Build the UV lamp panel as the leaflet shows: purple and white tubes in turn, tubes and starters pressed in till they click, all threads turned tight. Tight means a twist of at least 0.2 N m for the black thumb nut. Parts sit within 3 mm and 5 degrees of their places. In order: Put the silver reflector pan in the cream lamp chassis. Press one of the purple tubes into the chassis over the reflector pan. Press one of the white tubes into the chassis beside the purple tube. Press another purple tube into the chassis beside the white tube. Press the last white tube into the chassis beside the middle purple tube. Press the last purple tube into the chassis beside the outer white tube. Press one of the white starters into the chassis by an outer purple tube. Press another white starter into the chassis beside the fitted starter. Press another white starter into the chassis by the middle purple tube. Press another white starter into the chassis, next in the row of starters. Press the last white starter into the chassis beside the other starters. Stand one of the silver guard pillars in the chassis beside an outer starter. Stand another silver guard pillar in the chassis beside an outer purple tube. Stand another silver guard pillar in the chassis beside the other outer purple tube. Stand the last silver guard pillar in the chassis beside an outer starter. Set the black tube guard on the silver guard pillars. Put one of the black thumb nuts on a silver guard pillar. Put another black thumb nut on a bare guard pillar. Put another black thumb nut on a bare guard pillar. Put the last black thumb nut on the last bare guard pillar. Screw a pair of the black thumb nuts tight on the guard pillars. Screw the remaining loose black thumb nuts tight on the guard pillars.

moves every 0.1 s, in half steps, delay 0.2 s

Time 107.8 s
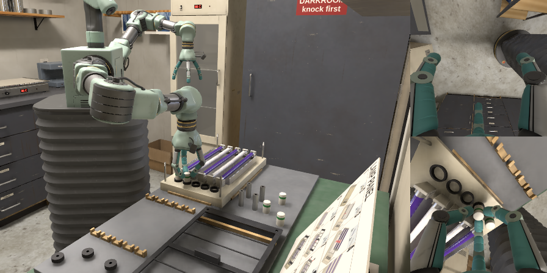C518 R486608492501600501403501525022t500480646i516510645m484510645e445539435 L478557674500600500510500400142t500582647i571459647m429459647e413486699

R498438501t500498501i503501501
R496460501t500498501i503501501m498501501
R498478501t500498501
hold
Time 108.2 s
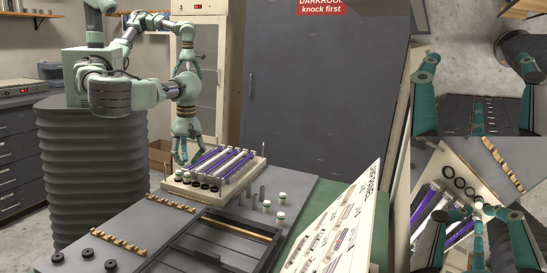C518 R486597493501600501403501525026t500479646i518510646m481511646e444535435 L477557674500600500510500400142t500582647i571459647m429459647e413486699

hold
hold
hold
B500499502
B505491511
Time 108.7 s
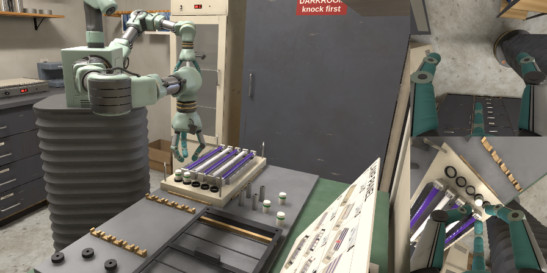C518 R486595493501600501403501525029t500477647i519511646m481511646e444535435 L477557674500600500510500400142t500582647i571459647m429459647e413486699

B511479525
B516470534
B515473532
B509484518
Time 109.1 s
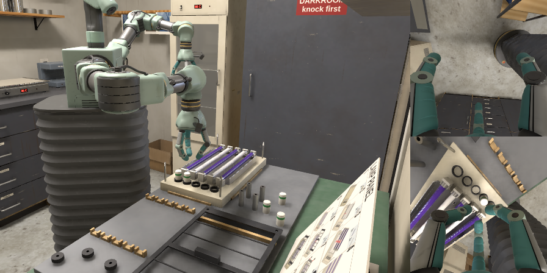C518 R494595493501600500402501520029t500477647i519511646m481511646e456535432 L475557673500600499515499401142t500582647i571459647m429459647e410486694

hold
hold
hold
hold
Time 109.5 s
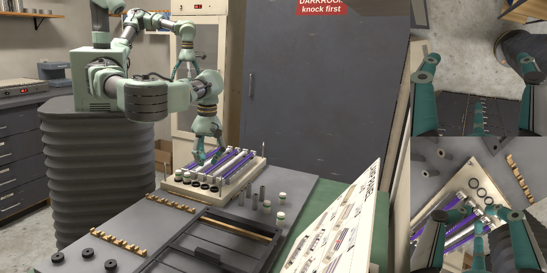C518 R500596491501600501401500517029t500477647i519511646m481511646e463535430 L476557670499600500518500402142t500582647i571459647m429459647e407487691

hold
hold
hold
hold
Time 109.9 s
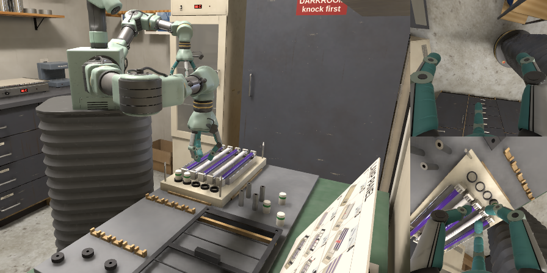C518 R499595492501600501401501517029t500477647i519511646m481511646e463535431 L475557671500600500519500402142t500582647i571459647m429459647e408486691

hold
R495494503
hold
Rt500501500
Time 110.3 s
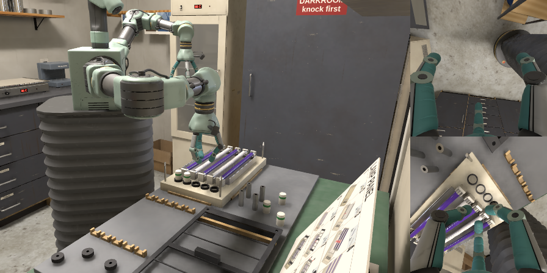C518 R499595492501600501401501517029t500477647i519511646m481511646e463535430 L475557671500600500519500402142t500582647i571459647m429459647e408486691

R517500494
R536500489
R565498481
R587496476
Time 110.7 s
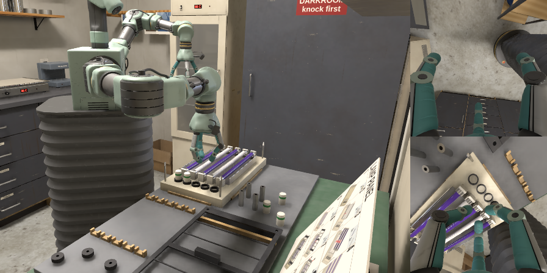C518 R502595491501600501401501517028t500478647i519511646m481511646e464535431 L475557671500600500519500402142t500582647i571459647m429459647e408486691

R612496468500498500500
R627498464
R637500461
R639500461498498499500
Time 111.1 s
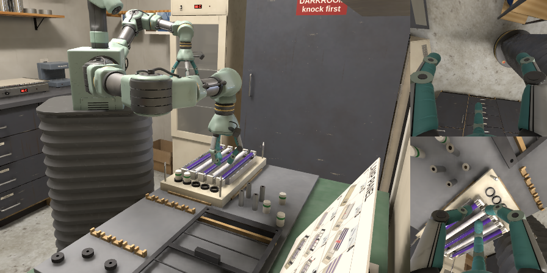C518 R520595486500600501401500516028t500478647i519511646m481511646e470535435 L475557671500600500519500402142t500582647i571459647m429459647e408486691

R636506460
R631516463
R613532467
R596546474
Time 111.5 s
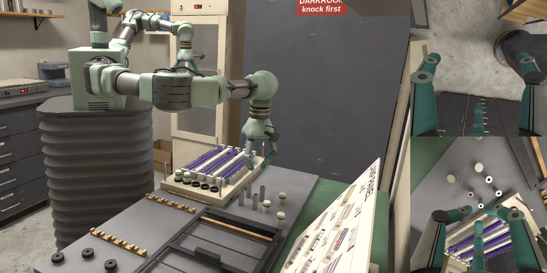C518 R545597479499600501401499515028t500478647i519511646m481511646e482535446 L475557671500600500519500402142t500582647i571459647m429459647e408486691

R567556479
R544560487
R521552493
R510540498
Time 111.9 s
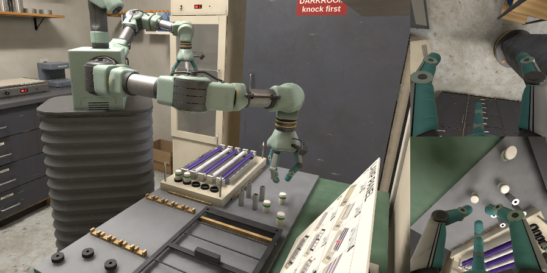C518 R559606475499600500401499515028t500478647i519511646m481511646e491539457 L475557671500600500519500402142t500582647i571459647m429459647e408486691

R501520498
R498508500
hold
hold
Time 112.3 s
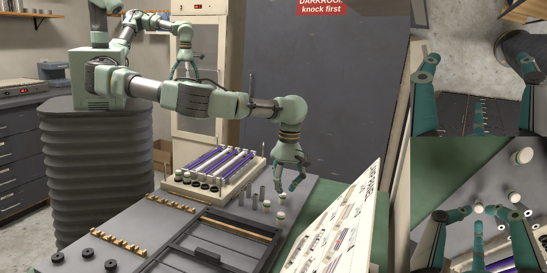C518 R561612474500600500401500515028t500478647i519511646m481511646e492542459 L475557671500600500519500402142t500582647i571459647m429459647e408486691

hold
hold
hold
R498496499
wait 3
R498510499
R497524497
R495532497
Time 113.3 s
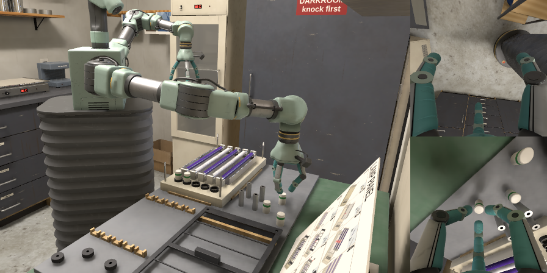C518 R561612474500600500401500515028t500478647i519511646m481511646e492543459 L475557671500600500519500402142t500582647i571459647m429459647e408486691

R496526499
R496516501
hold
hold
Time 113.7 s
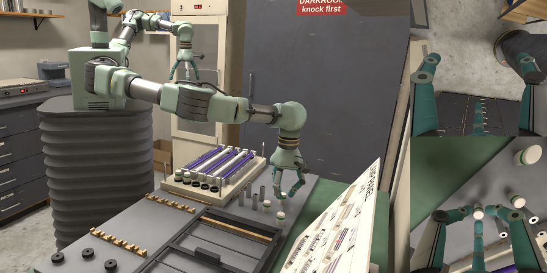C518 R561617474500600500401500515028t500478647i519511646m481511646e492546459 L475557671500600500519500402142t500582647i571459647m429459647e408486691

hold
Rt500505500i497499500m503498500
Ri496498500m504498500
Rt500505500
Rt500505500i496498500m504498500
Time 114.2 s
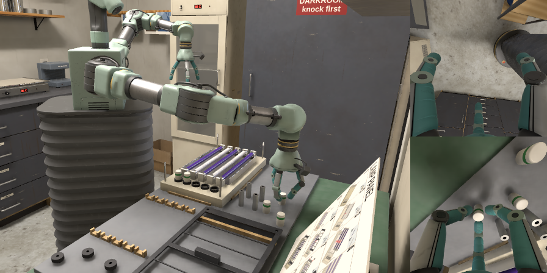C518 R561618474500600500401500515026t500480647i519511646m482510647e492546459 L475557671500600500519500402142t500582647i571459647m429459647e408486691

Rt500505500i496498500m504498500
Rt500501500i496498500m502499500
Rt500506497i494496497m507496496
Rt500515491i482489488m519489488
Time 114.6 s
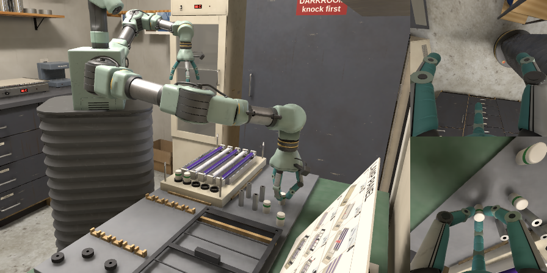C518 R561618474500600500401500515018t500485647i515509647m485509647e492546459 L475557671500600500519500402142t500582647i571459647m429459647e408486691

Rt500524485i473484479m528483479
Rt500525484i471483477m529483477
R498494500t500523486i472484479
R498484500
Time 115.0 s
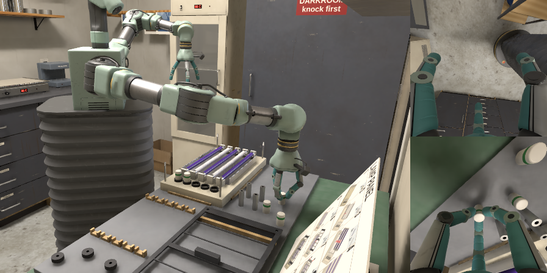C518 R561618474500600500401500515014t500486646i513508645m486508646e492546459 L475557671500600500519500402142t500582647i571459647m429459647e408486691

R496468501
R486446501m529483478
R472428505
R449420509
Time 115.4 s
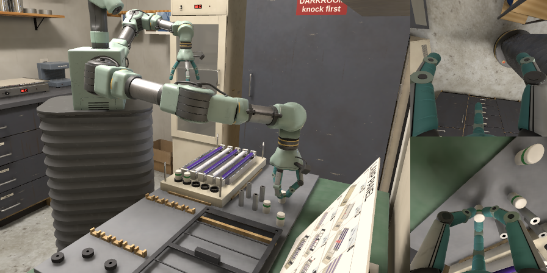C518 R561615474500600500401500515014t500486646i513508645m486508646e491543458 L475557671500600500519500402142t500582647i571459647m429459647e408486691

R423424515500502500500
R394440521500506502500
R373456528500506502500
R357474530500508502500
